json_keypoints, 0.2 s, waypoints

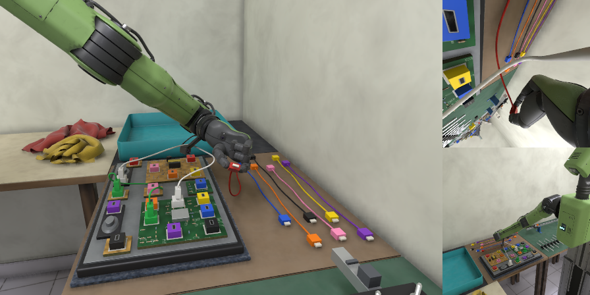R 40 -643 139, -98 18 -5, -16 -93 -32, 7, tips 15 32 124, 15 62 126, 7 45 63, -10 43 56. Base. Camera -485 -531 359, 93 -16 -32, -17 -99 -1
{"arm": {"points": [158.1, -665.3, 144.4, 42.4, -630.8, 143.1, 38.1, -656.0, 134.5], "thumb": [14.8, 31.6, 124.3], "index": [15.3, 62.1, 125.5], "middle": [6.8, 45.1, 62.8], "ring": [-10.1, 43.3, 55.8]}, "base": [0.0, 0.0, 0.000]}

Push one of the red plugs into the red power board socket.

{"arm": {"points": [159.6, -664.0, 148.4, 42.6, -635.9, 150.0, 39.7, -654.4, 143.1], "thumb": [15.7, 40.2, 122.2], "index": [16.5, 53.6, 122.4], "middle": [6.8, 45.2, 62.8], "ring": [-10.1, 43.4, 55.8]}, "base": [0.2, 0.0, 0.000]}
